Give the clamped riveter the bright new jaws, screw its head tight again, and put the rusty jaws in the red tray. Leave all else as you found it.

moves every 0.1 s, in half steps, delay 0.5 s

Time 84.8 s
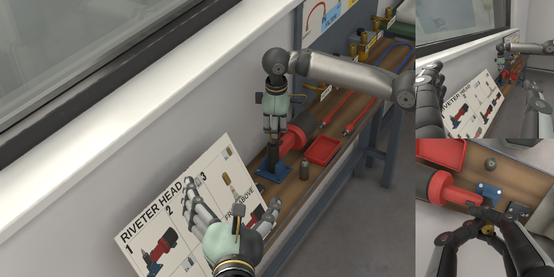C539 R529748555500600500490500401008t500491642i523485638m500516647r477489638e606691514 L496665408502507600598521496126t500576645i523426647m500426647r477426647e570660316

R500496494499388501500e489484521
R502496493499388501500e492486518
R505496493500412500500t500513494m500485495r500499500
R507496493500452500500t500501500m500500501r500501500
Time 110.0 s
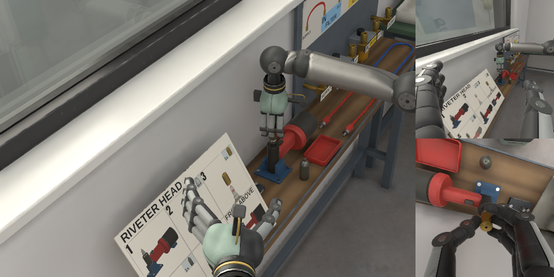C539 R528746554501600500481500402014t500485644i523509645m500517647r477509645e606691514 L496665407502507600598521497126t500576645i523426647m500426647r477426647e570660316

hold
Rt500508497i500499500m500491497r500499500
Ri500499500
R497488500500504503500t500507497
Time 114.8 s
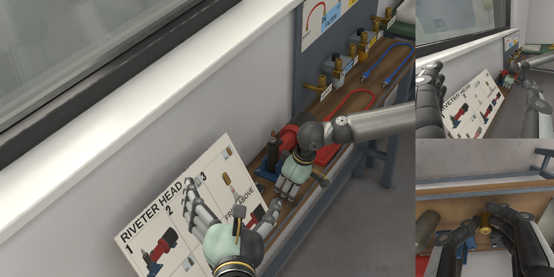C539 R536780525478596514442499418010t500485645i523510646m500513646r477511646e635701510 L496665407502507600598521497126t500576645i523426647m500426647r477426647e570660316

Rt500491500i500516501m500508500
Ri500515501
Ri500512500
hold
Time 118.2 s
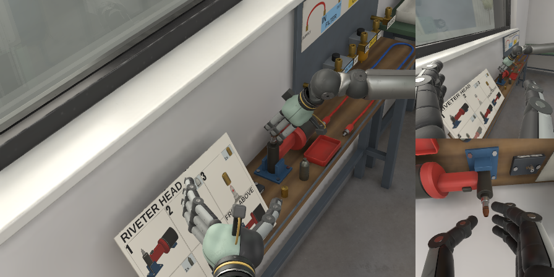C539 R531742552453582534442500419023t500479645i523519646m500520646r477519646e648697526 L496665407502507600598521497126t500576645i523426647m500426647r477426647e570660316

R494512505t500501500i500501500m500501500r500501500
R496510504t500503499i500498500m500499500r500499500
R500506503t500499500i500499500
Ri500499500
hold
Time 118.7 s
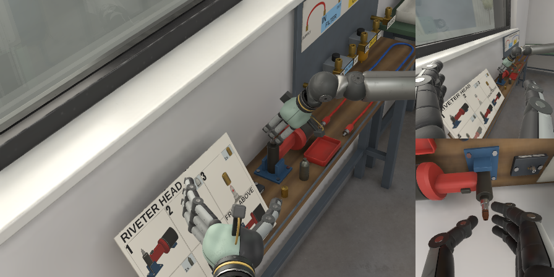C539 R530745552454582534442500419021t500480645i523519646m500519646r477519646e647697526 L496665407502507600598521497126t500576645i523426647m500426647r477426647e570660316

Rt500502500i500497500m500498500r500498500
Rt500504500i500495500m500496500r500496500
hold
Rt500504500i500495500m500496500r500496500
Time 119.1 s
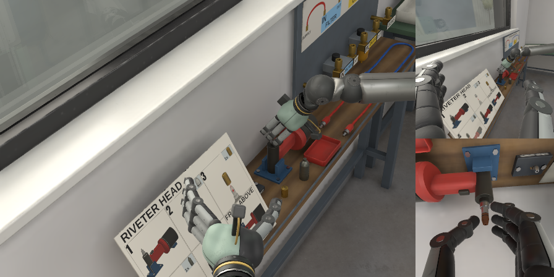C539 R528747553454582534442500419018t500482644i523518646m500518646r477518646e645696527 L496665407502507600598521497126t500576645i523426647m500426647r477426647e570660316

Rt500504500i500495500m500496500r500496500
Ri500495500m500496500r500496500
Rt500499500i500495500m500501500r500496500
Ri500495500m500501500r500496500
Ri500496500r500496500
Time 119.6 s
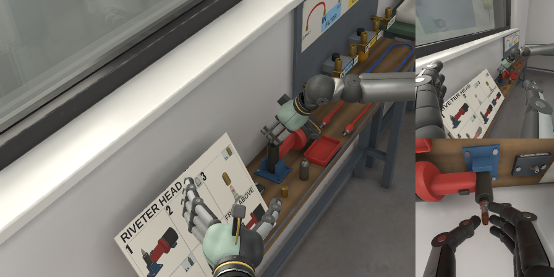C539 R528747553453582534442500419012t500485644i523513646m500515646r477514646e645696527 L496665407502507600598521497126t500576645i523426647m500426647r477426647e570660316

Rt500499500r500496500
Rt500501500i500499500m500499500r500501500
Rt500505498i500498499m500497499r500499499
Rt500502500i500499500m500496500r500497500
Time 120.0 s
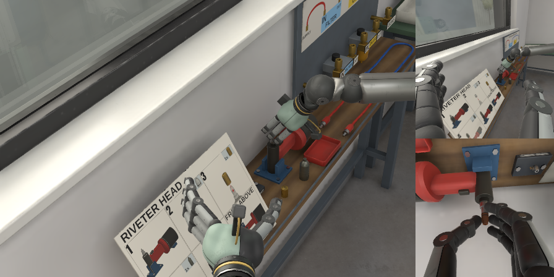C539 R528747553453582534442500419010t500486645i523508647m500514647r477510646e645696527 L496665407502507600598521497126t500576645i523426647m500426647r477426647e570660316

Rt500499500m500499500r500499500
Rt500501500i500499500m500498499
Rt500504498i500498499m500497498r500500499
R503496500m500498499
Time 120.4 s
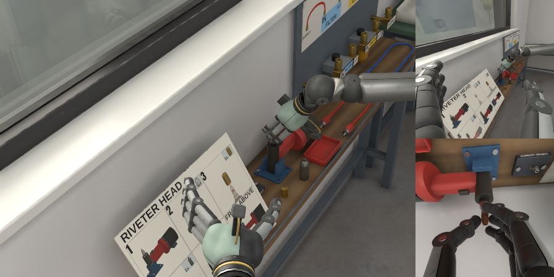C539 R528747553453582534442500419011t500485645i523505647m500514647r477507646e645696527 L496665407502507600598521497126t500576645i523426647m500426647r477426647e570660316

R503492500i500498499m500497499
R501492501t500503499
hold
hold
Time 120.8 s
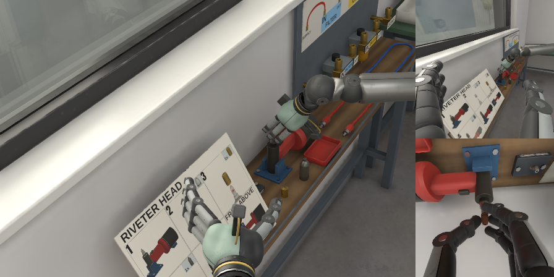C539 R528747553453582534442500419010t500486645i523503646m500513647r477506646e645696527 L496665407502507600598521497126t500576645i523426647m500426647r477426647e570660316

R504498502
hold
R503492500
R503484500
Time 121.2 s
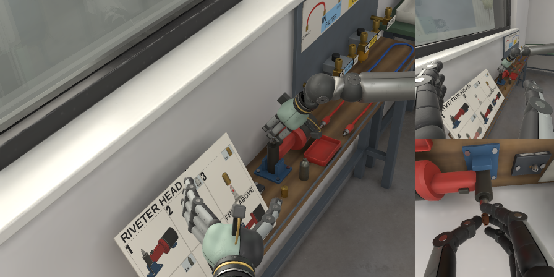C539 R528746553453582534442500419008t500487644i523502646m500513647r477505645e645696527 L496665407502507600598521497126t500576645i523426647m500426647r477426647e570660316

R506480500
R510484499m500496499
R521488500
R540494499
R562496497t500502500
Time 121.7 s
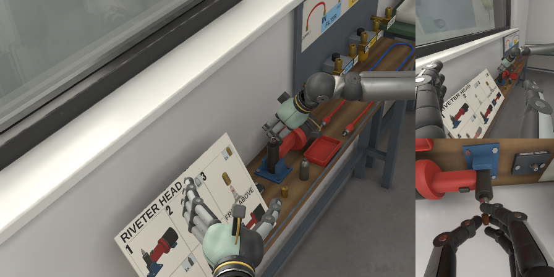C539 R528745553453582534442500419008t500487644i523502645m500513647r477505645e645696527 L496665407502507600598521497126t500576645i523426647m500426647r477426647e570660316

R585498495
R595506506499498499500
R595520521497498497500t500503499
R586534538496500496500e554498464
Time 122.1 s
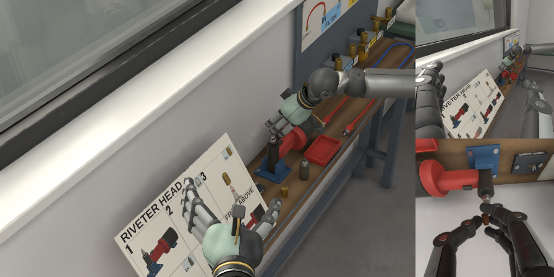C539 R531742553453582534442500419008t500487644i523502645m500513647r477505645e647697526 L496665407502507600598521497126t500576645i523426647m500426647r477426647e570660316

R576544550496500493500e532500470
R561556555493498490500e510500488
R550568557492498488500e494498505
R534574553492500488500e479500516
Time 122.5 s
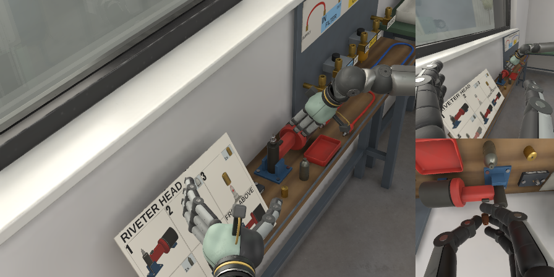C539 R549743554454582533443500418008t500487644i523502645m500513647r477505645e663696523 L496665407502507600598521496126t500576645i523426647m500426647r477426647e570660316

R518576543492500488500e468504521
R508566533493500490500e464504520
R502544520495500494500
R502522511497500497500
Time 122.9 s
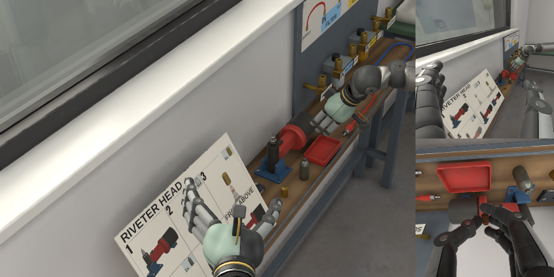C539 R565754564459586529443500418008t500487644i523501645m500513647r477505645e672695518 L496665407502507600598521497126t500576645i523426647m500426647r477426647e570660316

R503508503
hold
R503498500
hold
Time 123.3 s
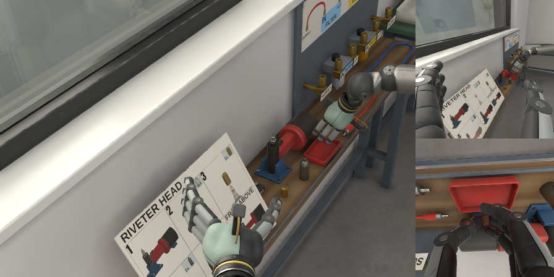C539 R568770573466591524443500418008t500487644i523501645m500513647r477505645e666695522 L496665407502507600598521497126t500576645i523426647m500426647r477426647e570660316

R501504501
R500514500500502500500
R500524497
R500528497
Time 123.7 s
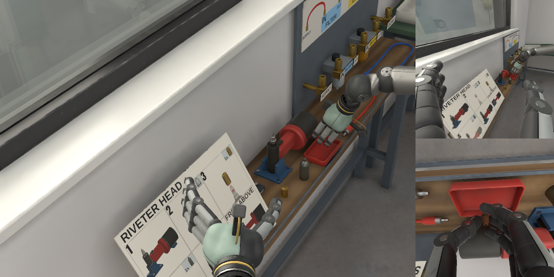C539 R568772574466591523444500417008t500487644i523501645m500513647r477505645e664696523 L496665407502507600598521497126t500576645i523426647m500426647r477426647e570660316

R501524499
R501518499
R500510500t500501499m500498499
Rt500501500m500499500
Rt500499500i500502501m500501500r500501500
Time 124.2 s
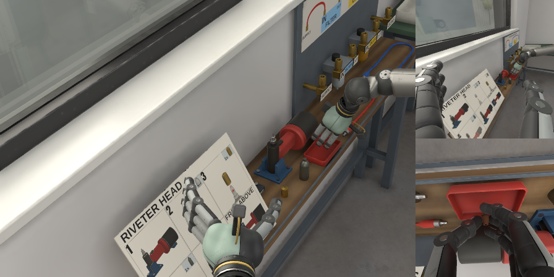C539 R568775573467591523443500418008t500487644i523501645m500513647r477505645e663696523 L496665407502507600598521497126t500576645i523426647m500426647r477426647e570660316

R503502500t500499500
Rt500498500i500503501m500501500r500502500
Rt500498500i500504501m500502500r500502500
Rt500495500i500509501m500505500r500506500
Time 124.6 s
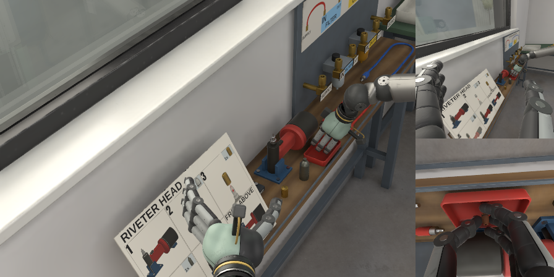C539 R567779573466591523443500418008t500487644i523501645m500513647r477505645e662696523 L496665407502507600598521497126t500576645i523426647m500426647r477426647e570660316

Rt500493500i500518502m500506500r500511501
Ri500523502m500504500r500510501
Rt500497500i500523502m500501499r500507501
Ri500519502m500499500r500504501
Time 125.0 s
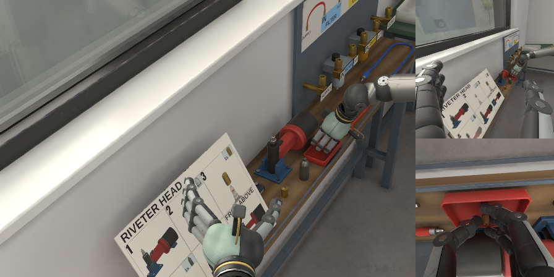C539 R567779573467591523443500418011t500486644i523501645m500515647r477506645e662696523 L496665407502507600598521497126t500576645i523426647m500426647r477426647e570660316

Ri500514502m500499500
hold
Ri500507503
Ri500504503
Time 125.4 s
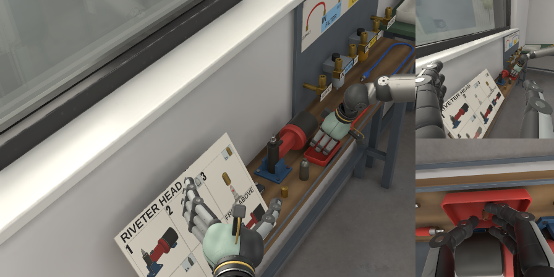C539 R568779573467591523443500418022t500480644i523512644m500520647r477515646e662696523 L496665407502507600598521497126t500576645i523426647m500426647r477426647e570660316

Ri500503503
Ri500502503
R501496501i500501503
R501482501
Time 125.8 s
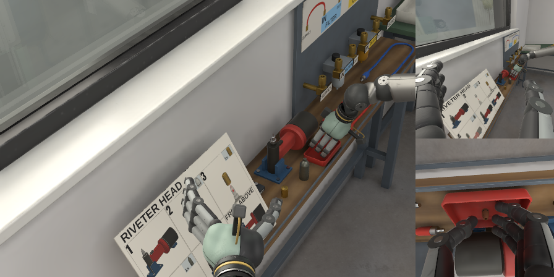C539 R568779573467591523443500418022t500479645i523525645m500519647r477519647e662696523 L496665407502507600598521497126t500576645i523426647m500426647r477426647e570660316

R500462497i500499501
R499440487503498500500i500495499
R494430470506492500500i500494498
R487430450510484502500e525498488
R476438432514478501500e523496493
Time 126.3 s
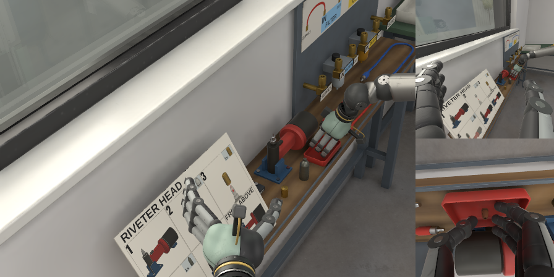C539 R568778573467591523443500418022t500479645i523524648m500519647r477519647e662696523 L496665407502507600598521497126t500576645i523426647m500426647r477426647e570660316

R467448422514476498500e511494506
R456464419513474496500e493496520
R444482418512470492500
R437496414510468488500
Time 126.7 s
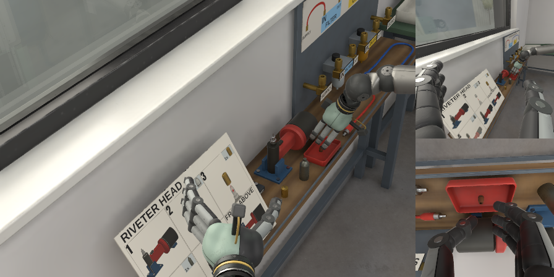C539 R567767570466591524445502416022t500479645i523522648m500519647r477519647e666695522 L496665407502507600598521497126t500576645i523426647m500426647r477426647e570660316

R434500416510470488500
R431504425506470489500
R431510439499470490500
R430514456488470490500
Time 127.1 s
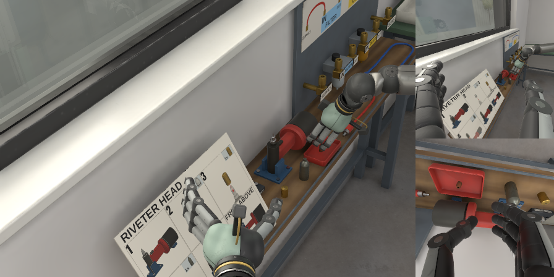C539 R559755554462589527461511409022t500479645i523520647m500519647r477519647e668694523 L496665407502507600598521497126t500576645i523426647m500426647r477426647e570660316

R429518470479472489500
R430522480475474490500
R430522486475474490500
R434524490478474488500e379476480
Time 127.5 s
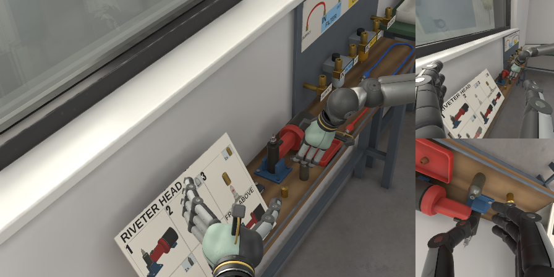C539 R544756536464590525485521403022t500479645i523520647m500519647r477519647e654695528 L496665407502507600598521497126t500576645i523426647m500426647r477426647e570660316

R438528494482476484500e378460503
R445532502490480480500
R453536513500484476500
R467532517505488476500
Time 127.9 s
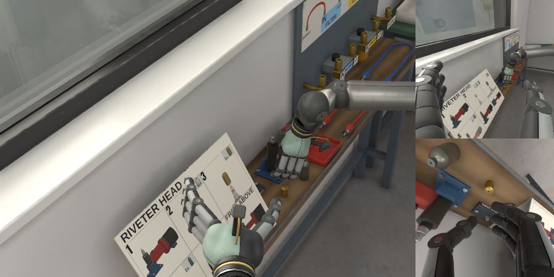C539 R528760527468595506508509401022t500479645i523520647m500519647r477519647e633699516 L496665407502507600598521497126t500576645i523426647m500426647r477426647e570660316

R481522515505492482500
R495512510505496490500
R501502504503498497500
hold
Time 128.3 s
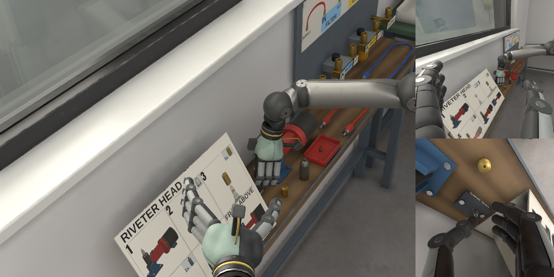C539 R516766525478597489524495403022t500479645i523520647m500519647r477519647e607691516 L496665407502507600598521497126t500576645i523426647m500426647r477426647e570660316

R504498502500500500500
hold
hold
R500504500
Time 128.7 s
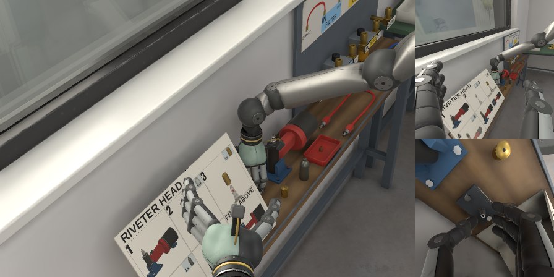C539 R508772529495599491531493405022t500479645i523520647m500519647r477519647e590678520 L495665407502507600598521497126t500576645i523426647m500426647r477426647e570660316

R499512501t500501501i500498500m500498500r500499500
R499514501t500501499i500498499r500498499
R500514500t500504499i500497499m500497499r500497499
R501514499t500501500i500499500m500499500r500499500
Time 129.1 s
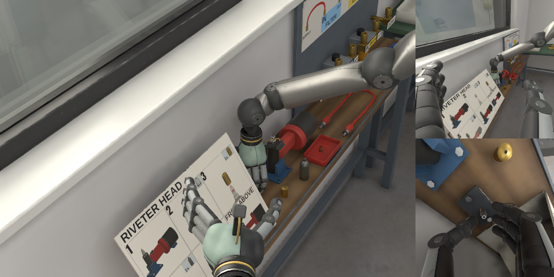C539 R509772529496600491532493405022t500479645i523520647m500519647r477519647e589677520 L496665407502507600598521497126t500576645i523426647m500426647r477426647e570660316

R503510500
Rm500501500
hold
R506500500t500500501i500498500m500498500r500498500
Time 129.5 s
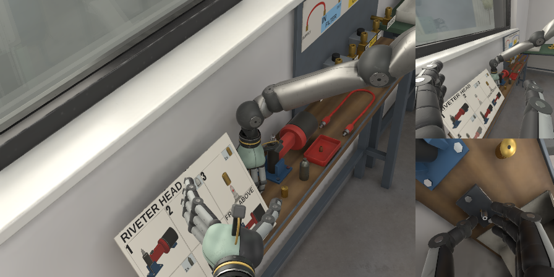C539 R508775529496600491532493405020t500480645i523518647m500518647r477518647e586675520 L496665407502507600598521497126t500576645i523426647m500426647r477426647e570660316

Rt500504501i500495500m500495500r500495500
Ri500495500
Rt500505500i500495500m500495500r500495500
Rt500506500i500494500m500495500r500495500
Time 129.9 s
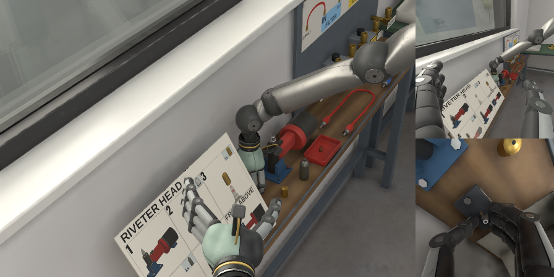C539 R507777529496600491532493405018t500481644i523518647m500517647r477517647e583672519 L496665407502507600598521497126t500576645i523426647m500426647r477426647e570660316

Ri500494500m500495500r500495500
Rt500500499i500494500m500500499r500495500
Rt500499500i500495500r500495500
Rt500504499i500499500m500497499r500500499
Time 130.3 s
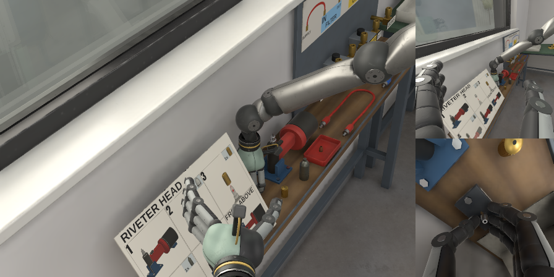C539 R507777529495600491532493405012t500484645i523513647m500513647r477513647e583672519 L496665407502507600598521497126t500576645i523426647m500426647r477426647e570660316

Rt500508498i500500499m500494499r500499499
R506500500
Rt500506498i500500499
Rt500504499i500499500
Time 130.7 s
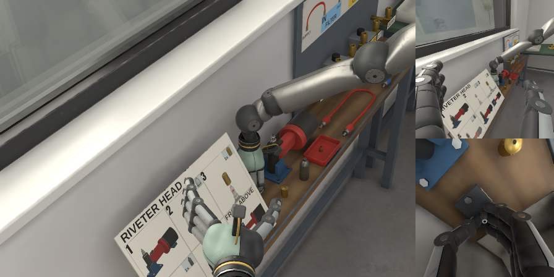C539 R507777529495600491532493405009t500486645i523507647m500512647r477508647e583672519 L496665407502507600598521497126t500576645i523426647m500426647r477426647e570660316

hold
hold
R506494500
R506490500
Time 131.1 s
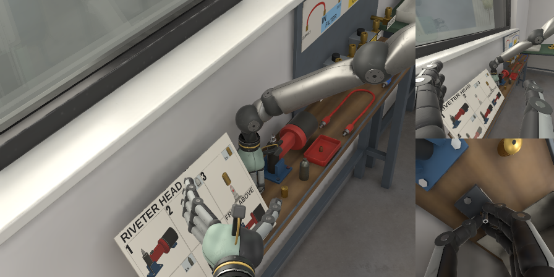C539 R507777529496600491532493405007t500488645i523506646m500513647r477507646e583672519 L496665407502507600598521497126t500576645i523426647m500426647r477426647e570660316

hold
Rt500505498m500493498r500499500
Rt500504499
Rt500503499r500501500
Rr500501500
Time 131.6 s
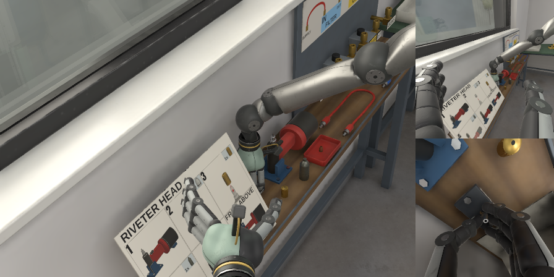C539 R507777529496600491532493405007t500488645i523505646m500513648r477506646e584673519 L496665407502507600598521497126t500576645i523426647m500426647r477426647e570660316

hold
R504496499
hold
hold
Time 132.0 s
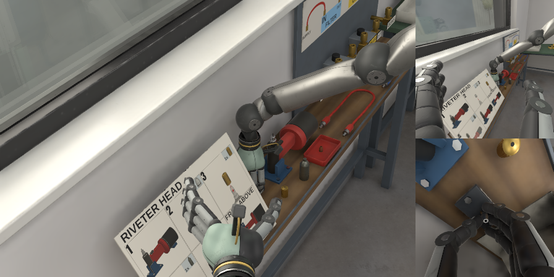C539 R507776529496600491532493405007t500488645i523505646m500513648r477506646e585673519 L496665407502507600598521497126t500576645i523426647m500426647r477426647e570660316

R504496499
hold
hold
R504484502
R504472502
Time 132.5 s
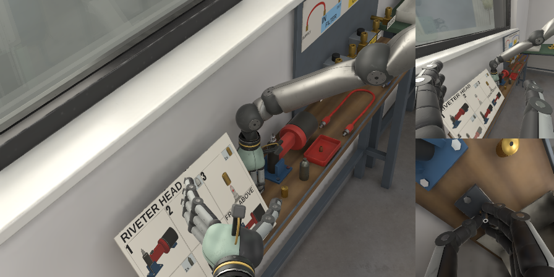C539 R507776529496600491532493405007t500488645i523505646m500512648r477507646e585674519 L496665407502507600598521497126t500576645i523426647m500426647r477426647e570660316

R507468505500506500500e521520500
R510468505500514500500
R512460508500524500500
R512450513500532500500
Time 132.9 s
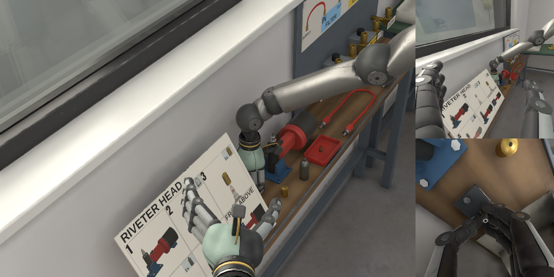C539 R508776529496600491532493405007t500488645i523505646m500512648r477507646e585674519 L496665407502507600598521497126t500576645i523426647m500426647r477426647e570660316

R515446516497536500500
R516446515497538500500
R516448515500538500500
R515450513500536500500t500504498r500499500
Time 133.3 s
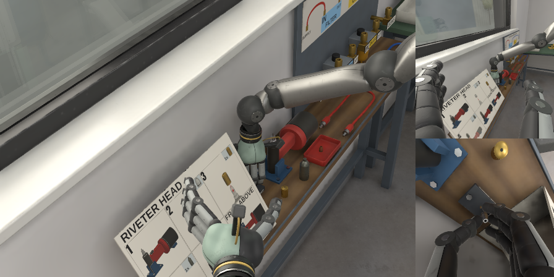C539 R508769529495600492525493403007t500488645i523505646m500512648r477507646e591679519 L496665407502507600598521497126t500576645i523426647m500426647r477426647e570660316

R515454513499536499500m500493497
R515458516499538499500t500505498i500499500
R515462516500538500500m500492497
R516464518501536499500t500504499m500493498
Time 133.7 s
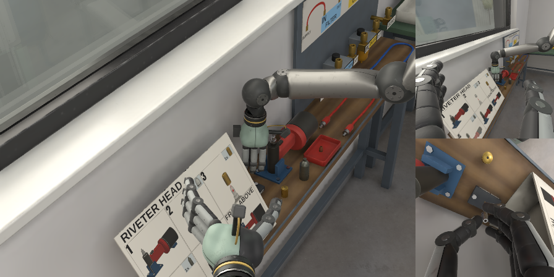C539 R511759532493599493501493400007t500488645i523505646m500512648r477507646e597685516 L496665407502507600598521497126t500576645i523426647m500426647r477426647e570660316

R516468515501534499500t500503499m500494498
R515472513500532500500i500501500
R512478510500524500500
R507486507500516500500
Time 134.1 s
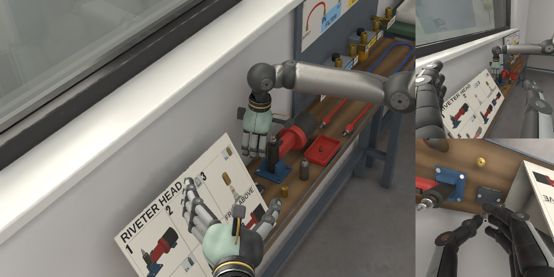C539 R514748536491599495469492405007t500488645i523505646m500512648r477506646e600689510 L496665407502507600598521497126t500576645i523426647m500426647r477426647e570660316

R504494504
hold
R503498500
hold
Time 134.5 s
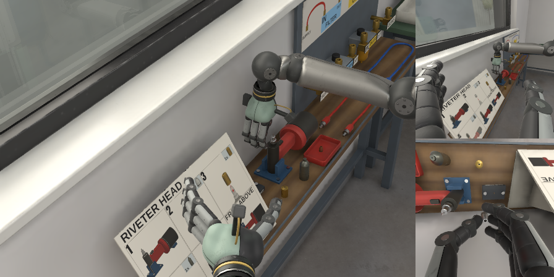C539 R516741539490599498446493416007t500487645i523505646m500512648r477506646e602690507 L496665407502507600598521497126t500576645i523426647m500426647r477426647e570660316

R504498502
R511498509
R519498521
R531500537
R538500547
R535498541
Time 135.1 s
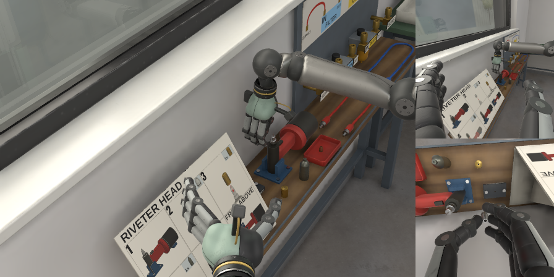C539 R517740540490599498442493419007t500487645i523505646m500512648r477506646e602691507 L496665407502507600598521497126t500576645i523426647m500426647r477426647e570660316

R524498527
R512500513
hold
R503498500
